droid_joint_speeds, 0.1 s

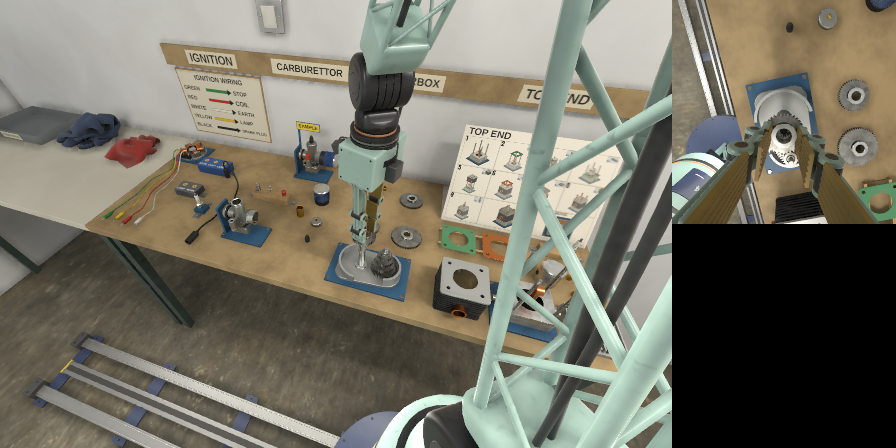R joints 2 13 136 0 31 -38, 500 -19 166, 0 0 -100, 59 -81 0, 34. Torso joints 38. Base. Camera 58 187 669, 67 -20 -71, -29 -96 0

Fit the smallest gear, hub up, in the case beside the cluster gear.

[-0.02, 0.08, 0.03, 0.00, -0.11, 0.02, 0.86, 0.000, 0.000, 0.000, 0.00]
